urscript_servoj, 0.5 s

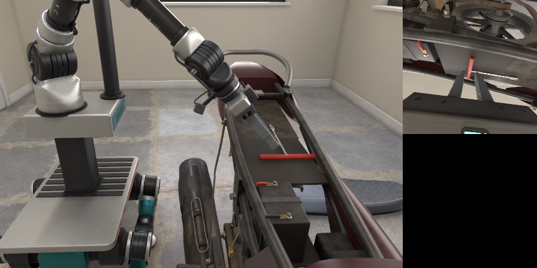R joints -43 39 25 99 23 11 -53, 268 626 780, 1 64 -77, -100 1 0, 30. Torso joints 11. Camera 988 416 1145, -90 3 -43, 4 100 0
servoj([-0.7443, 0.6753, 0.4397, 1.7305, 0.4054, 0.1835, -0.9303])
rq_move(196)
set_torso([0.011])

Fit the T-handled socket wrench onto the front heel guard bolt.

servoj([-0.7711, 0.7408, 0.4280, 1.6885, 0.3957, 0.1571, -0.9311])
